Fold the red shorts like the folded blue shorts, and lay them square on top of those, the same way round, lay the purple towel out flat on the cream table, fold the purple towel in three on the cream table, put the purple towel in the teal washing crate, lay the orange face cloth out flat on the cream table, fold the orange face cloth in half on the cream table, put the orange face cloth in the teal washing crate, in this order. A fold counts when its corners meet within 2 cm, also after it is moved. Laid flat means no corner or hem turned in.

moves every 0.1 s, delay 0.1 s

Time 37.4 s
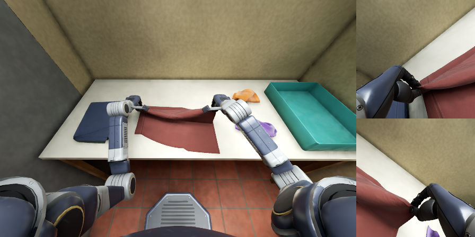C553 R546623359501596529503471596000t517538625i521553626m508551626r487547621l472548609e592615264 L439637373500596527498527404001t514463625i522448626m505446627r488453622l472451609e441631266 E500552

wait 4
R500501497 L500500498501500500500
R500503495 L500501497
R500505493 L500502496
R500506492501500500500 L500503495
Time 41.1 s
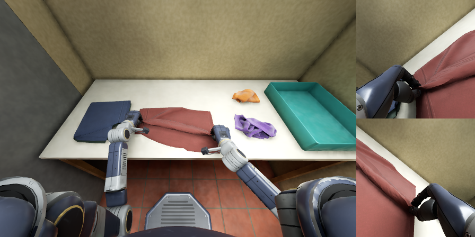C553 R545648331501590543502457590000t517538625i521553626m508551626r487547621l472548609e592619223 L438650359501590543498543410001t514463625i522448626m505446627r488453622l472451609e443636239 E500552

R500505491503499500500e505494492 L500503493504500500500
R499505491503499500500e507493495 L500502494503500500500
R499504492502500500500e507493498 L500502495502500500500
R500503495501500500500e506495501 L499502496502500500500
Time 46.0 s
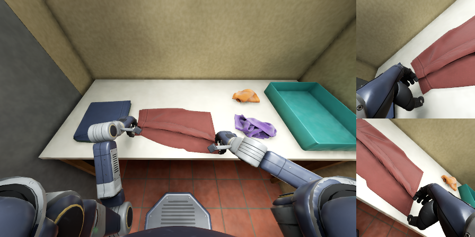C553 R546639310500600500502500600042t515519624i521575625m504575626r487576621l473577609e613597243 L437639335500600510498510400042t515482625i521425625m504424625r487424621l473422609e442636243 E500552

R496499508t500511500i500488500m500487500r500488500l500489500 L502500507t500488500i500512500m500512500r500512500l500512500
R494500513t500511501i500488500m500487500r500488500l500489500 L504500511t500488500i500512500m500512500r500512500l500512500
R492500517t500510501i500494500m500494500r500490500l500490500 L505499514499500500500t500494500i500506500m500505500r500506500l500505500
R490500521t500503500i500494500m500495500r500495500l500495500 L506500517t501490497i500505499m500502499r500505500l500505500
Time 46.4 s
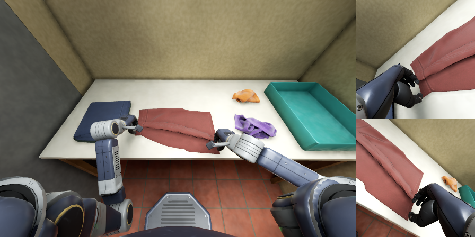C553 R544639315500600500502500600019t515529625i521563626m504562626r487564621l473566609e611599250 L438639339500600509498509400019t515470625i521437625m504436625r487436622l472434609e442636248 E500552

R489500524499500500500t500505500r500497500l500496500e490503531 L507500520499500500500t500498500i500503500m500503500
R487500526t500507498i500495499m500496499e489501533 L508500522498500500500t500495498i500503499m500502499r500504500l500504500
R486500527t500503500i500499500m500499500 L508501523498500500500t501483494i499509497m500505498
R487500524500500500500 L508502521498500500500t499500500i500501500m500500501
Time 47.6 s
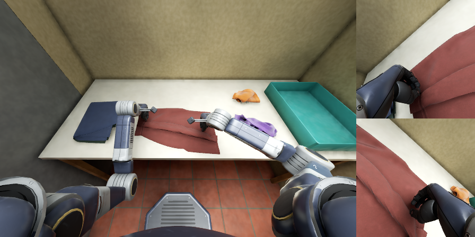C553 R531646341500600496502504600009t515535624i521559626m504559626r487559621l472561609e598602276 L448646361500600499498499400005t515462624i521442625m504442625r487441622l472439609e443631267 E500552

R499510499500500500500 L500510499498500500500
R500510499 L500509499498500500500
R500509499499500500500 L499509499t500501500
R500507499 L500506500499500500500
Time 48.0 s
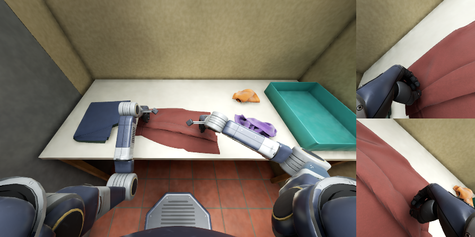C553 R531651342500600496502504600009t515535624i521559626m504559626r487559621l472561609e597604275 L449651361500600497498497400007t515464624i521442625m504442625r487441622l472439609e443631266 E500552

R500505499 L500505499
R500504499 L500504499499500500500
R500503499 L499503499m500499500
R500503500m500500499 Lt500501501
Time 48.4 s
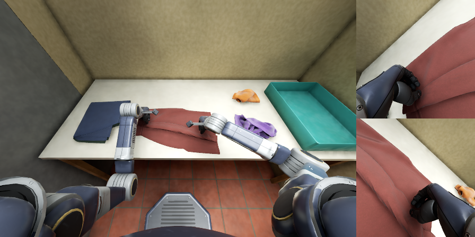C553 R531653342500600496502504600009t515535624i521559626m504558626r487559621l472561609e597604275 L449653362500600495498495400007t515464624i521442625m504442625r487441622l472439609e443631267 E500552

hold
hold
Rt500501500
R500503499t500497500i500505500m500505501r500504500l500504500 Lt500506501i501495501m500494501r500495500l500496500
R500503498t500487499i499515499m500515500r500512500l500509500 L500503498t500517500i501485500m500484500r500491500l499488500
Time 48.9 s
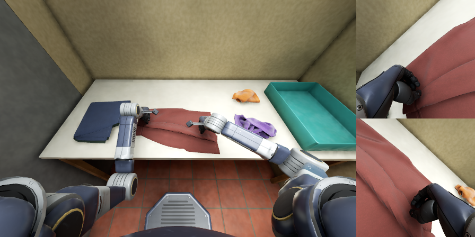C553 R531653343500600495502505600010t515534624i521558625m504559625r487560621l472562609e597604275 L449653362500600495498495400008t515464624i521441625m504441625r487441622l472439609e443631267 E500552

R500503496t500475499i499525499m501526500r500519500l500518500 L500503496t501528499i501474500m500473500r501485500l499485501
R500502496t500465498i499534497m501527499r500522500l500523500 L500502495500500500500t501537497i500467498m500467498r500480501l500478500
R500502496t500468498i499532497m501529498 L499502495t501533496i499471497m500472497r500482500
R499502496501500500500t500477497i500524497m501522498 L499503496t500523496i499480497m500480498r500484499l501490499
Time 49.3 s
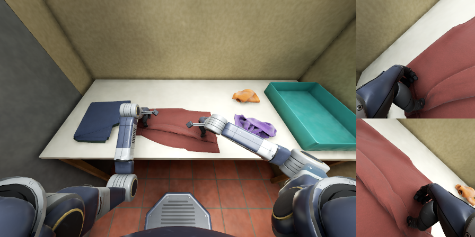C553 R531653341500600496502504600069t516504623i520588623m505586623r487583622l472586610e597605274 L449653360500600496498496400074t516498623i521409624m504410623r488421622l472415610e443632266 E500552

R499502497m500515499 L499502497501500500500t499506500i499498500m500494500r500493499l501499499
R500501497t500509502i501490503m499498502r500496500l500496500 L500501496t500478503i500517502m500509502r500501500l501503500
R500500496t500531502i501474503m499487502 L500501496t501459500i500528501m500517502
R500501496500500500500t501545498i500467501m499482502 L499501496t502452494i500529499m500519501r500504500
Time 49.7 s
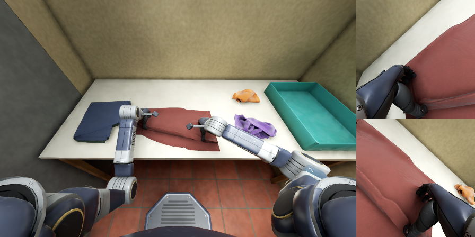C553 R530653340500600497502503600071t516505624i521589624m504592624r487583622l472584610e597605273 L449653359500600497498497400059t516487624i521417625m504411624r488416621l473416609e443632264 E500552

R500502495t502541494i500474498m500484500 L499502495i500521498m500514500r500504500l500503500
R500502495500500500500t502526493i500482497m500488499r500494500l500495500 L499502494500500500500t501483495i500514498m500514499r500511500l500511500
R499502495t501509497i500487498m500489499r500487500l500487500e502499500 L499502495t499500500i500508499m500513499r500515500l500515500
R499501495t499496502i500492500m500492501r500486500l500485500 L499501495t498508503i500503500m500509500r500514500l500513500
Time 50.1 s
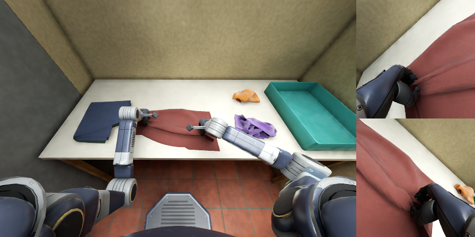C553 R530653338500600498502502600013t517540619i520564623m504572623r487573622l472575610e598605272 L448653358500600498497498400010t517459619i521438623m504430624r488430621l473429610e443633262 E500552

R500501495500500500500t499491503i500496501r500489500l500489500 L499501495t498510504i500501501m500505501r500510500l500509500
R500501495t499492503m500497501r500492500l500493500 L500501495500500499500t499509503i500499501r500506500l500505500
R500501494t499493502m500497501r500494500l500495500 L500501495t499507503r500504500l500504500
R500502494500500500500t499494502i500499501 L499501495500500500500t499505502i500499501r500503500
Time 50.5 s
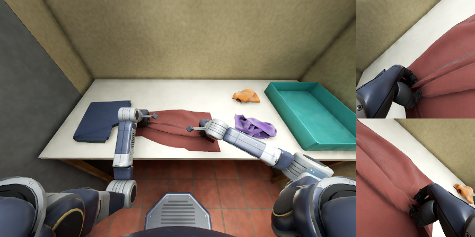C553 R531653337500600498502502600018t516532622i521562624m504568624r487564622l472565610e598605271 L449653356500600498497498400018t516468622i521438624m504432625r488437622l473435610e443633261 E500552

R499502495r500497500l501497500 L499502495t499504501
R499502495t499496501 L499502495500500500500m500502501r500502500l500502500
R499502495500500499500m500498500r500497500l500498500 L499502495t500503501r500502500
R500502496 L499502496500500500500m500502500
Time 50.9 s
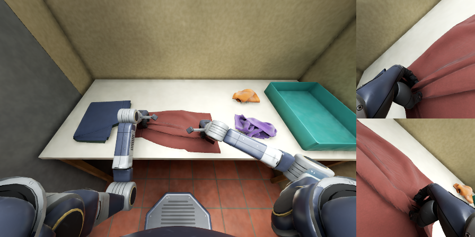C553 R530652336500600500502500600021t515528624i520562625m504567625r487561622l473562610e598606270 L448653355500600499497499400020t516470623i521438625m504433625r488439622l473438610e443634259 E500552

R500502497 Lr500502500
Rl500499500 L500502498l500501500
Lm500501500
Rt500500501i500499500 Lt499500500i500501500m500502500
R500502499t500505499i500497499m500498500 L500502500t500496499i500503500m500503500
R500502500499500500500t501510498i500494499m500497500 L500502501t500492498i500505499m500504499
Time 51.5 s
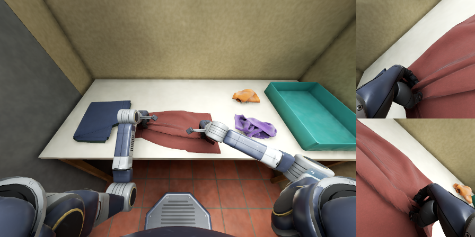C553 R530653336500600500502500600020t515528624i521561625m504566625r487560622l472561610e598606270 L448653355500600499497499400019t516470624i521438625m504434625r488440622l472439610e443634259 E500552

R500502503498500500500t501510498i500494499m500496500r500498499l500499500 L499502503499499500500r500502500
R500502505t500506499 L499502505t500496500i500502500l500501500
R499502506498500500500t500502500i500498500r500497500l500497500 L500501508498500500500t499500500m500501500
R500501508t500501500 L500501509t499501501i500499501r500501500l500502500
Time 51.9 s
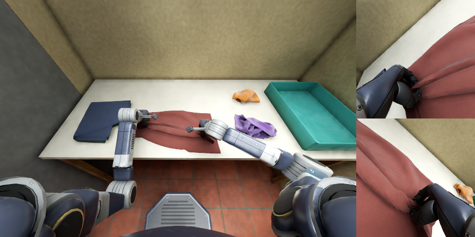C553 R530653338500600498502502600011t515533623i521557624m504561624r487558621l472560610e598605272 L448653357500600498498498400012t516467623i521442624m504437624r488442622l472439610e443633263 E500552

R500501508499500500500t500501500r500497500l500497500 L499502508499500500500m500500501r500501500
R500501507499500500500t499500500 L499501507499500500500r500501500
R501501505499501500500 L499501505499500500500t500499500m500500501r500501500l500502500
R500502504t499500500i500501501 L499502503499500500500m500500501r500502500
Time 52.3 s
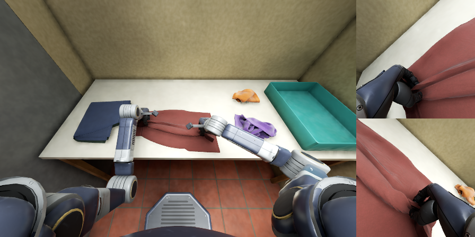C553 R530653341500600496502504600012t515531624i521556624m504561624r487555621l472557610e597605274 L449652361500600496498496400015t515470624i521442625m504438625r488443622l472441610e443631266 E500552

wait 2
Rt500501500r500499500
Rm500501501l500499500
R501501500
R501499500t500499500i501505501m500503501r500504500l500503500 L500500500t499500500i500497501m500497501r500497500l500497500
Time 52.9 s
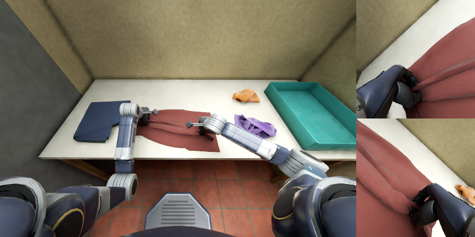C553 R530653342500600496502504600013t515530624i520555625m504560624r487554622l472556610e597605275 L449653361500600495498495400015t516470624i521442625m504439625r488445622l472443610e443631267 E500552

R500496500t500496500i501511501m500507501r500509500l500509500 L500497500t499504500i500492501m500494501r500491500l500493500
R500492499t500494500i500513501m500509501r501510500l500513500 L499493500501500500500t499506500i500489501m500491501r500489500l500490500
R500489499501500500500t500495500i500511500r501509500l500509500e503494503 L499489499i500490500m500492500r500491500
R500486498502499500500r500509500l501508499 L499486498502500500500t500503500i500495500r500492500l500492500
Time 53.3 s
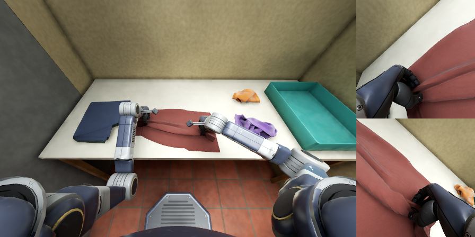C553 R531650341500600496503504600029t515525624i521568626m504568625r488564621l472568610e597603275 L448650361500600496498496400029t515475625i521432626m504431626r488434622l472434610e443631267 E500552

R501485497i500502500 L499485498m500499500l500494500
R504485495502500500500 L497485497502500500500
R507486494r500501500 L494486496
R508488494501500500500 L493489495501500500500
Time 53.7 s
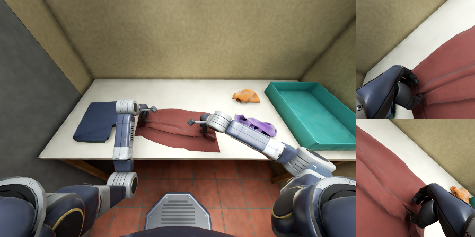C553 R533643340500600499502501600031t515524624i521570626m504569626r487571621l473572609e600602274 L447643360500600499498499400031t515476625i521430626m504430626r488429622l472428610e443631268 E500552

R507491494501500500500 L494490495
R506494494 L495493496501500499500
R505496495501500500500 L496495497
L497498498
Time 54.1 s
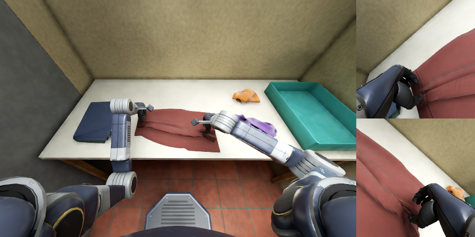C553 R535640338500600500502500600031t515523624i521570626m504569626r488571621l473572609e602601271 L445640359501600500498500400031t515476625i521430626m504430626r488429622l472428610e442631268 E500552

R500499499 L499499499
hold
hold
R500499498t500492500i500508500m500509500r500508500l500508500 L504499500500501500500
R501498497499500500500t500490500i500510500m500511500r500510500 L508498501500503500500
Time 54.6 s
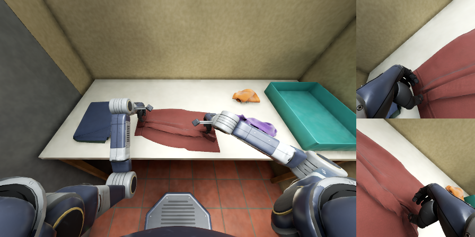C553 R535640338500600500502500600032t515523624i521570626m504570626r488571621l473572609e602601270 L445640359500600500498500400031t515476625i521430626m504430626r488429622l472428610e442631268 E500552

R503497497498500500500l500507500 L513497502500504500500
R504497496497500500500l500505500 L518496504501505500500
R504496495497500500500e503493502 L522495505501507500500
R504496495497500500500 L526494505500508500500
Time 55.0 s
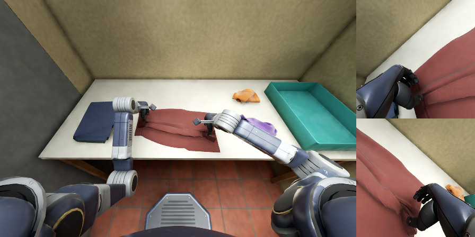C553 R537639336500600497502503600051t515514624i521580626m504580626r488580621l473582609e603599270 L452639360500600500491500400031t515476625i521430626m504430626r488429622l472428610e443630270 E500552

R506496495496500500500 L530495506500509500500
R506496494495500500500 L533495507500511500500
R506495494495500500500 L535495507500511500500
R506496494496500500500 L535495507501511500500
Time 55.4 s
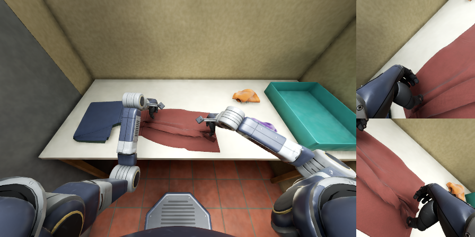C553 R539638334500600490502510599052t515514624i521580626m504580626r488580621l473583609e605597270 L466637363500600500475500403031t515476625i521430626m504430626r488429622l472428610e446627276 E500552

R505497495496500500500 L534496507501511499500
R504497495495500500500 L534497506501511499500
R504498495495500499500 L534498505501511499500
R504498496495500499500 L533498505500511500500
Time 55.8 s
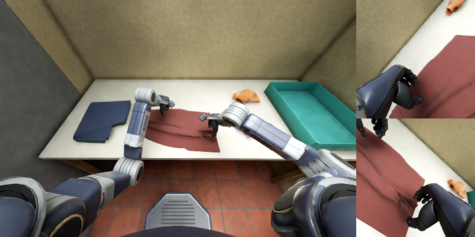C553 R542636332499599483502517599052t515514624i521580626m504580626r488580621l473583609e606596270 L482636366500600501459501409031t515476625i521430626m504430626r488429622l472428610e449624281 E500552

R503498496495500500500 L532499504500511500500
R502499496496500500500 L532499504501511499500
R502500496497500500500 L533499503501511499500
R502500497 L535500503500511500500
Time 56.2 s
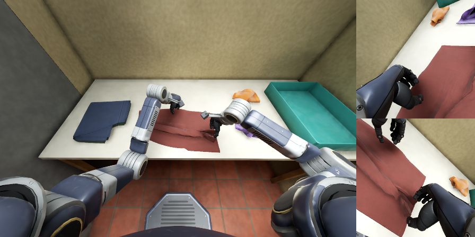C553 R543636330500597476502524597052t515514624i521580626m504580626r488580621l473583609e606595270 L496635369501600501444501417031t515476625i521430626m504430626r488429622l472428610e453620286 E500552

R501501497 L536502502500511500500
R501501497 L539502502501511499500
R501502497 L540504502501510499500
R501502496 L539505502501510499500
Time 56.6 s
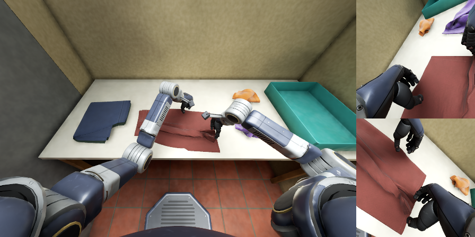C553 R544637329500597476502524597052t515514624i521580626m504580626r488580621l473583609e606595269 L514637370501600501431501428031t515476625i521430626m504430626r488429622l472428610e459614290 E500552

R501503496 L537506502501511499500
R500504497 L536506502500511500500
R500504498 L532507502500511500500
R500504498 L527507501501511499500
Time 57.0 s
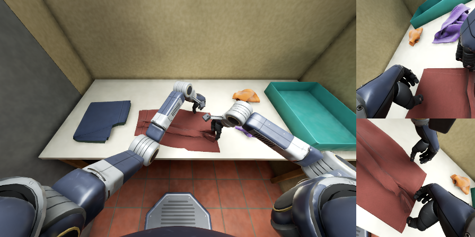C553 R545639328499597476502524597052t515514624i521580626m504580626r488580621l473583609e606596267 L531640371501600500420501441031t515476625i521430626m504430626r488429622l472428610e467605295 E500552

R500504498 L520508500501511499500
R499505498 L514508500501510499500
R499506498 L507508500501507499500
R499507498e500500499 L502509499500504499500
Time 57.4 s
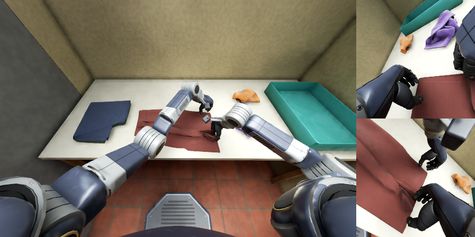C553 R545641327499597476502524597052t515514624i521580626m504580626r488580621l473583609e606598266 L539644371501600501411502454031t515476625i521430626m504430626r488429622l472428610e471599298 E500552

R499509498 L499510499500502500500
R499511498 L499511498
R499512498 L499510498
R500511499500500500500 L498510499
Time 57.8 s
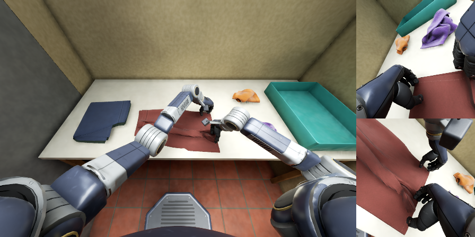C553 R545646327500597476502524597052t515514624i521580626m504580626r488580621l473583609e606599265 L540649371501600501410502457031t515476625i521430626m504430626r488429622l472428610e472599297 E500552

R499509499 L498508499
R499508499 L499506499
R499506499 L499505498
R499504499 L499503499
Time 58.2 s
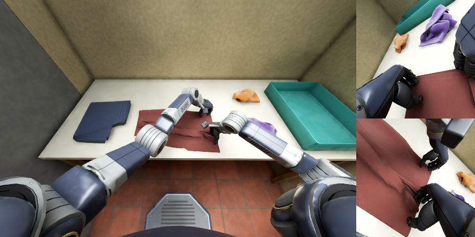C553 R545650327499597476502524597052t515514624i521580626m504580625r488580621l473583609e605601263 L540653371502600501410502457031t515477625i521431626m504430626r488429622l472428610e472599297 E500552

hold
hold
R499501498i500501500
R499501496 Lt500499500
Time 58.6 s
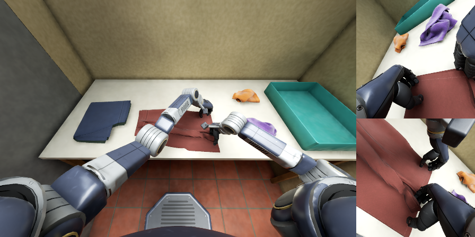C553 R545651327499597476502524597051t515514624i521580626m504580625r488580621l473583609e605601263 L540653372502600501410502457031t515477625i521431626m504430626r488429622l472428610e472598298 E500552

R499500495m499500500 Li501499500
R499500494m499500500
R498501492 Lm499499499
R498501491
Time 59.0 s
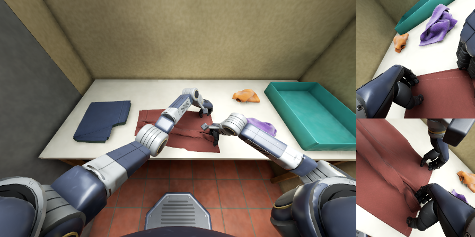C553 R545651325499597476502524597052t515513624i521581626m504580625r488580621l473583609e606601262 L540653372502600501410502456032t515477625i521431625m504430626r488429622l472428610e472598298 E500552

R498500490 Li500498500
R498500489
R498501488e502499497 Lt500498500m501500501
R498501488i500499499m501500500e502498496 Lt500498499
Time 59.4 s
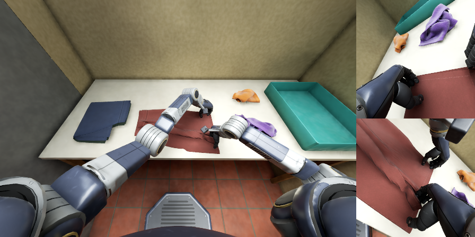C553 R544651321499597476502524597053t515513624i521581626m503581625r488580621l473583609e606602260 L540653372502600501410502456032t515477625i521430625m503430625r488429622l472428610e472598298 E500552

R498500488
R498500488i501498500 Li499499500
R498500489 L499502498
R497500489
